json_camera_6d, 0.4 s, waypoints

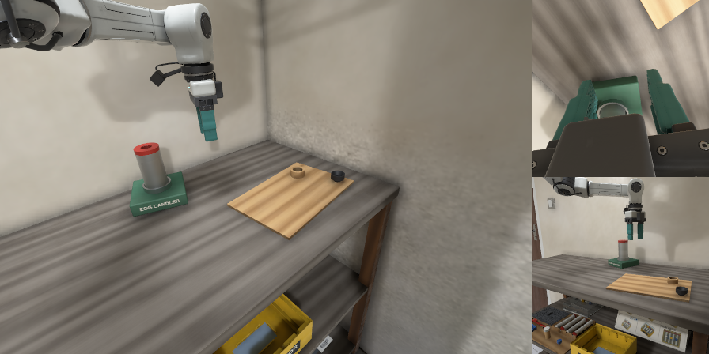R -142 -112 631, 5 87 49, 37 44 -82, 56. Base. Camera 1202, -5 -87 -49
{"arm": {"position": [-0.142, -0.112, 0.631], "rotation": [0.929, -0.219, 0.297, 0.366, 0.439, -0.821], "gripper": 0.056}, "base": [0.000, 0.000, 0.000]}

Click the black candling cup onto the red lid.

{"arm": {"position": [0.008, -0.097, 0.654], "rotation": [0.929, -0.221, 0.297, 0.366, 0.437, -0.821], "gripper": 0.056}, "base": [0.000, 0.000, 0.000]}
